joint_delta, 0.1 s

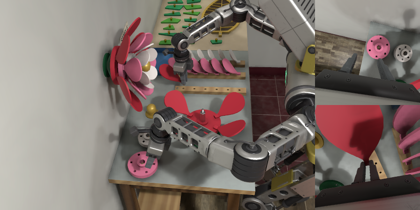R joints 107 24 -116 74 112 -78 49, 528 -148 82, -4 0 -100, -10 -99 0, 13. L joints 123 57 -124 93 -86 69 40, 530 347 143, 33 5 -94, 13 -99 0, 60. Torso joints 307. Base. Camera 209 1012 1086, 27 -67 -69, -95 -28 -10

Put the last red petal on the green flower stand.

R554471490573537521780496 L433417503438500443529500 T499 B500500500
